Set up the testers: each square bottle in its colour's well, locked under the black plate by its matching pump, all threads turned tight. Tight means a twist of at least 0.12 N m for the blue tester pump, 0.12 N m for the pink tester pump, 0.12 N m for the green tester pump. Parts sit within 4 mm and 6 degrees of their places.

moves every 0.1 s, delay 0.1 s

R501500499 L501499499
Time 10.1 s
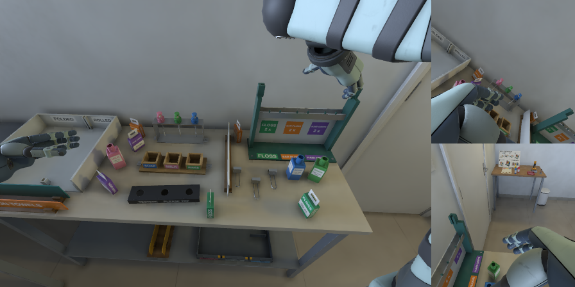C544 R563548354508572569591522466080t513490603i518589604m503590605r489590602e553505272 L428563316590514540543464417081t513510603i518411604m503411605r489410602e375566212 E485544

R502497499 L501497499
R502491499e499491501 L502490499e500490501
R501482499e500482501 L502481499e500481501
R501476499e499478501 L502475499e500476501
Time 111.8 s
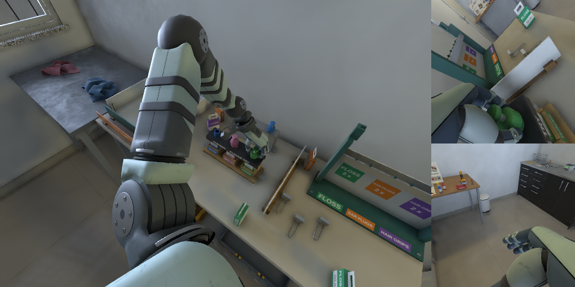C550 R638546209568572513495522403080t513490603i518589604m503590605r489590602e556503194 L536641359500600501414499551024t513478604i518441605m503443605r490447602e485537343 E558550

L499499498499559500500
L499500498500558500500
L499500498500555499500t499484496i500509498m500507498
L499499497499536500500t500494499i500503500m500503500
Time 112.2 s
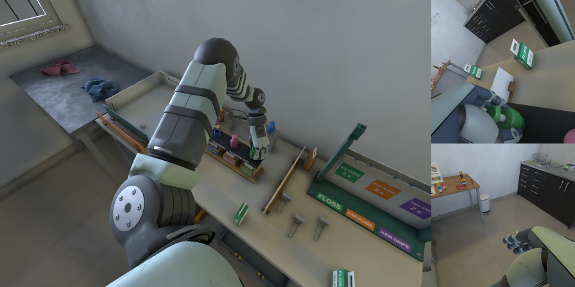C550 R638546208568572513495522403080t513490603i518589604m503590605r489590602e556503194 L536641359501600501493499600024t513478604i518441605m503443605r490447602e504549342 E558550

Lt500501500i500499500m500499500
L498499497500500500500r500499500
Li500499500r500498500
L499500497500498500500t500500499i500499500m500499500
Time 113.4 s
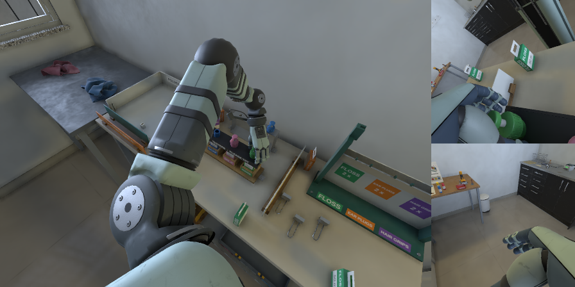C550 R638546208568572513495522403080t513490603i518589604m503590605r489590602e556503194 L536641358500600500466500594057t513495604i518426605m503427605r490427602e499546344 E558550

L501498499501451501500e467481501
L501498498500443500500
L500499498500442500500
L501499500501442500500
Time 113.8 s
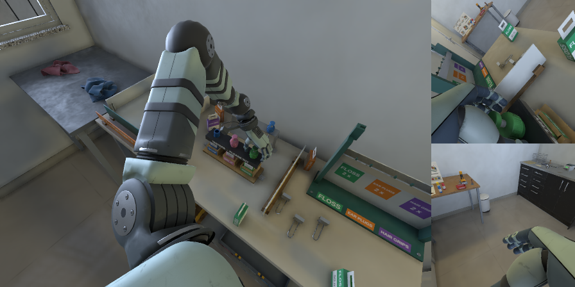C550 R638546208568572513495522403080t513490603i518589604m503590605r489590602e556503194 L536641358500600500409500542056t513495604i518426605m503427605r490427602e485538343 E558550

L501499501501441501500
L501499500501441501500
L501499500501442501500
L500499501501449500500
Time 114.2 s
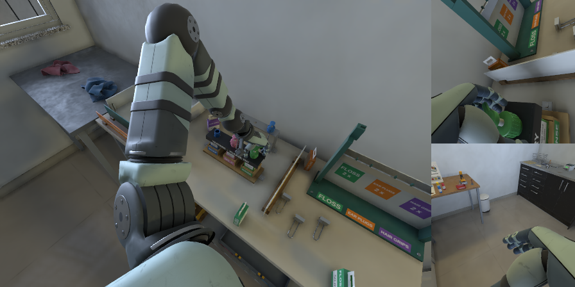C550 R638546209568572513495522403080t513490603i518589604m503590605r489590602e556503194 L537642359498600499410498457056t513495604i518426605m503427605r490427602e483531339 E558550

L500499501501455500500e530493489
L499499501501458500500t500497500i500502500m500502500r500502500e536497488
L499499500501459500500t500494500i500506500m500505500r500505500e544499485
L499499500501458500500i500509500m500509500
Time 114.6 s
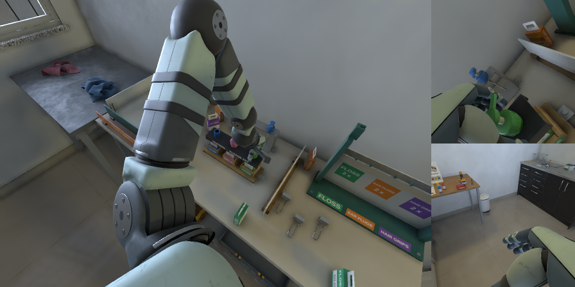C550 R638546209568572513495522403080t513490603i518589604m503590605r489590602e556503194 L536641359499600499446499416053t513493604i518427605m503427605r490428602e493529335 E558550

L499499500501455500500t500495500i500505500m500505500r500505500
L499499500501449501500t500496500i500505500m500505500r500505500
L498499499501450501500t500496500i500504500m500504500r500505500
L498499498501470500500t499496500i500503500
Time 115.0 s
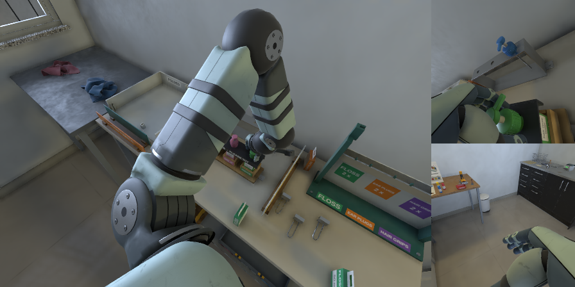C550 R638546209568572513495522403080t513490603i518589604m503590605r489590602e555503194 L536641359499600499520499402038t513487604i518436605m503436606r490435602e517532325 E558550

Lt500496500i500502500
L498500500500498499500t500501500i500501500
Lt500499500i499500500m500499500
L499499500500500500500i499500500m501500500
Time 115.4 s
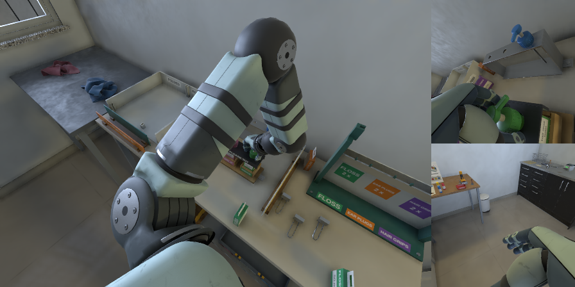C550 R638546208568572513495522403080t513490603i518589604m503590605r489590602e556503194 L536641359500600500529499404035t513485604i518438605m503437606r490437602e518533324 E558550

Lt500498500i500502500m500503500r500503500
L501499500500502500500t500495500i501505500m500506500r500505500
L500500501r500505500
L499500500500501500500t500496500i500505500m500506500r500505500
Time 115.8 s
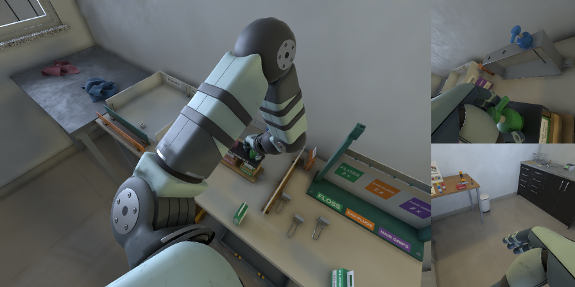C550 R638546209568572513495522403080t513490603i518589604m503590605r489590602e556503194 L536641359500600500528500404029t513482604i518440605m503441606r490440602e518533324 E558550

L499499500500501500500t500499500i500501500m500501500r500506500
L500499499t501489497i499506498m500503498
L500500499500506500500t502479494i499511497m500505498
L500500499500524500500t502475492i499513496m500507497
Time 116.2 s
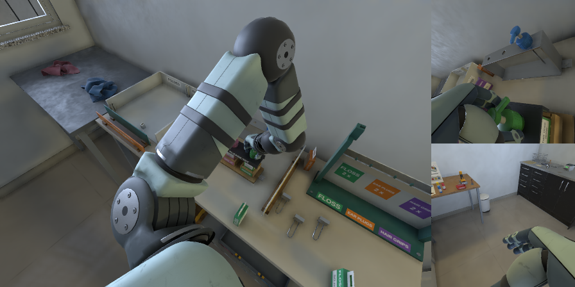C550 R638546208568572513495522403080t513490603i518589604m503590605r489590602e556503194 L537641360500600499526500403025t513480604i518442605m503442605r490446602e518533324 E558550

L499500499499541500500i500514496
L498500498499547499500t501477492i500515496m501509497r500502500
L498500498500547499500e462491516
L499500498500545499500r500501500e461495515
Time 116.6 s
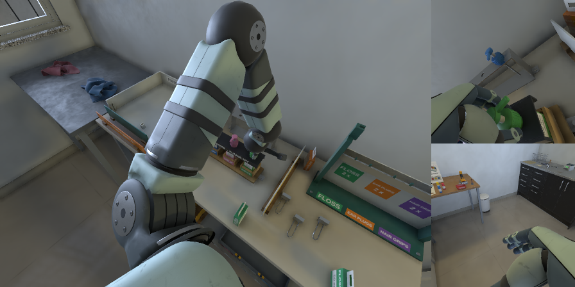C550 R638546208568572513495522403080t513490603i518589604m503590605r489590602e556503194 L536642359499600500461499408024t513478604i518442605m503442605r490448602e504528330 E558550

L500499498500543500500
L501499498499544500500
L500499498499547499500
L500499498500550499500
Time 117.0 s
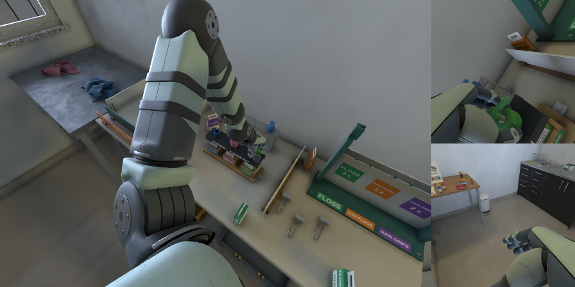C550 R638546209568572513495522403080t513490603i518589604m503590605r489590602e556503194 L536641359499600499413499450024t513478604i518442605m503442605r490448602e485530338 E558550

L500500499500552499500
L500500499500552499500
L500499498500552499500
L500499498500552500500
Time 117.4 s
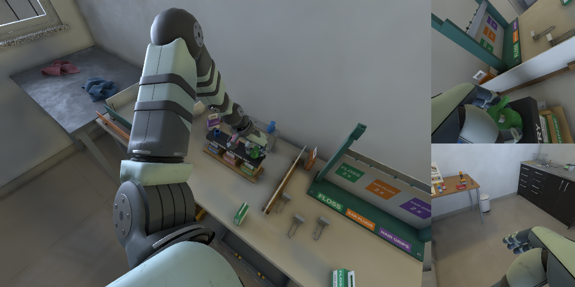C550 R638546209568572513495522403080t513490603i518589604m503590605r489590602e556503194 L536642359500600500403500524024t513478604i518442605m503442605r490448602e484536342 E558550

L500499498500552500500
L499499498500552499500
L499500498500552499500
L499500497500543500500t495478492i499516495
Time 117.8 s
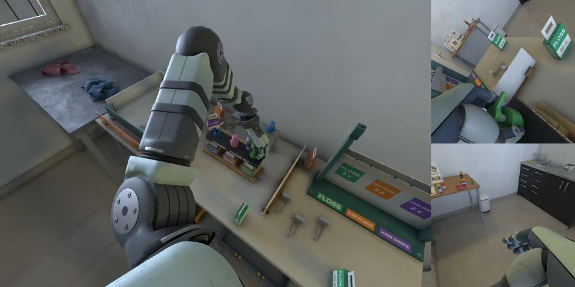C550 R638546208568572513495522403080t513490603i518589604m503590605r489590602e556503194 L536642360501600501447499585022t519478604i518442605m503445605r490448602e495544344 E558550

L499499497499523501500
Lt491478492i500516495m501505498
Lt489478492
hold
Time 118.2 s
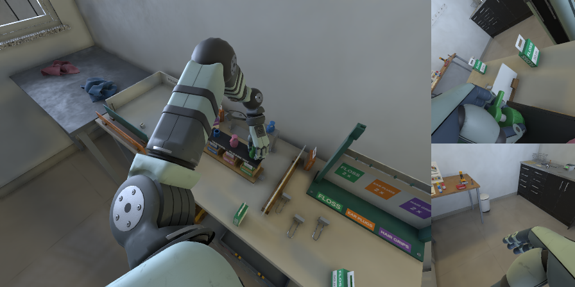C550 R638546208568572513495522403080t513490603i518589604m503590605r489590602e555503194 L536642359500600500465500594022t520478604i517442605m503445605r490448602e499547344 E558550

L498499497500499500500t495488497i500509498m501503499
L499499498500496500500t500499500i500501500m500501500
L499499498500495500500t501500500i500499500m500500499r500499500
Lt500501500i500499500m500499500
